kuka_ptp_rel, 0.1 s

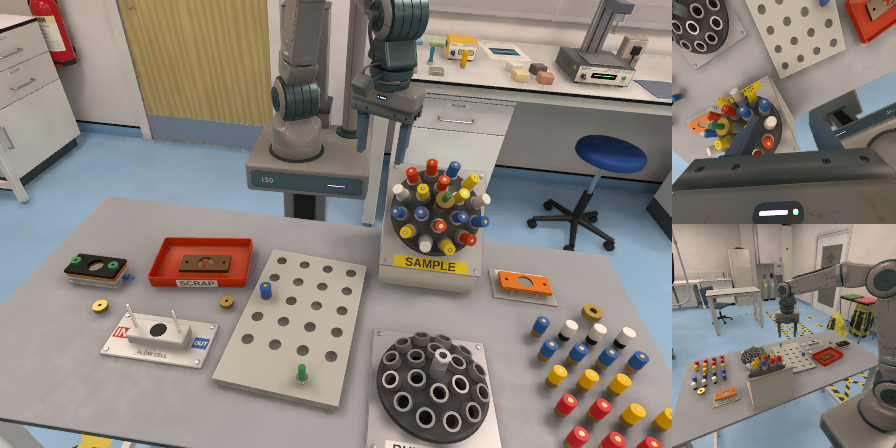R joints -29 12 0 94 0 74 54, 467 223 297, 0 0 -100, -43 -90 0, 65. Torso joints 517. Camera 1119 184 653, -77 -4 -63, -9 99 5

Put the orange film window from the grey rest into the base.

PTP_REL {A1 -1.80, A2 1.60, A3 1.43, A4 -2.84, A5 -0.50, A6 1.00, A7 -0.25}
